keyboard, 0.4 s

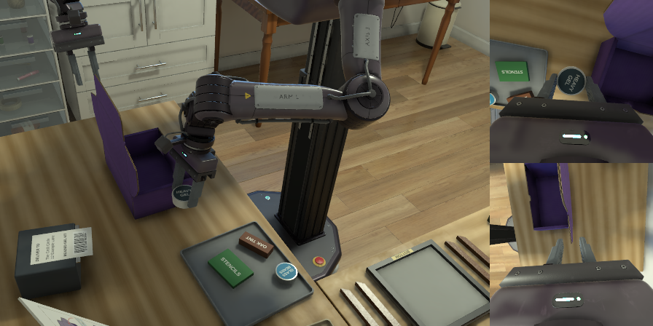R -340 592 1028, 21 93 -31, -87 4 -48, 31. L -82 723 778, -18 97 -14, -60 0 80, 55. Base. Camera 1623, 4 63 78, 100 -7 0

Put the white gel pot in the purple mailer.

L> a37 r2 w89 e5 x2
